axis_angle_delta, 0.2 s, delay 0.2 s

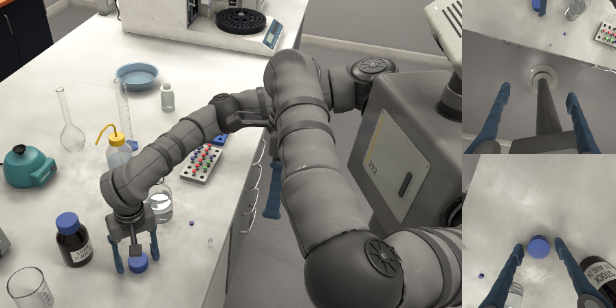R 637 -69 24, 0 0 -100, 96 27 0, 71. L 340 -12 286, 0 0 -100, -36 -93 0, 124. Camera 564 518 860, -18 -73 -66, -98 19 5

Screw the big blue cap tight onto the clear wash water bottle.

right position: -0.1 0.0 0.0; rotation: 0.07 -0.92 0.39 0.1; gripper: 3.4
